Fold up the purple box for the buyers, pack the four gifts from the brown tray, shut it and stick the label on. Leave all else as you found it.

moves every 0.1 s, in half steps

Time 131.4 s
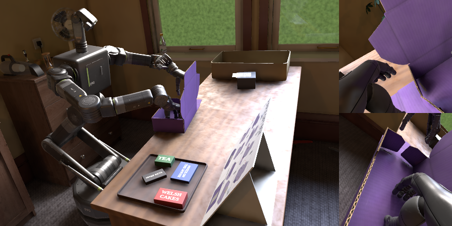C526 R486662559501600500554499584046t515516624i521578626m504578625r488578622l472580609e400615520 L506645613509596472411520542089t515505624i521402625m503400625r488401621l472402606e464623712

Rt500506500 L483548502513484528500
L486552484512486526500
L489550464507490519500
L487534451506494510500
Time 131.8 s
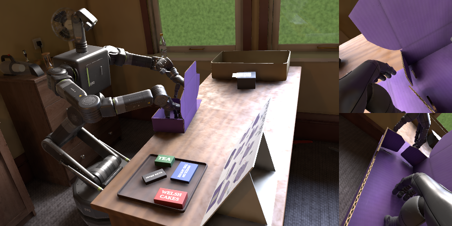C526 R486662559501600500554499584046t515516625i521578626m504578625r488578622l472580609e400615520 L503654612496598479406503534088t514505624i521402625m504401625r488401621l472402606e466625705

L484514446
L482498443
Rt499505500 L482498443
L482500445e509502451
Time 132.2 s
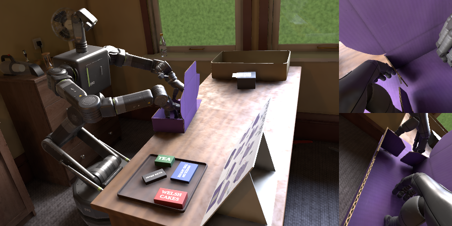C526 R486662559501600500554499584046t515516625i521578626m504578625r488578622l472580609e400615520 L499657600493598481405500532088t514505624i520401625m504401625r488401621l472402606e468628693

L483500448t502501500e506500454
Ri500504500 L484500452i501500500e503500457
L486498459t503501500
L491500471
